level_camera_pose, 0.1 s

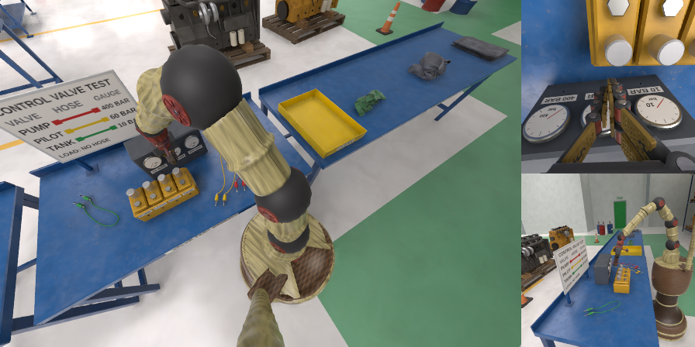R -404 675 465, -18 97 17, -81 -5 -58, 0. Base. Camera 822, 0 87 50, 100 0 0
R399669366482597517419495442000 B500500500

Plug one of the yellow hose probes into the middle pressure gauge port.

R390667360483597519420498441005
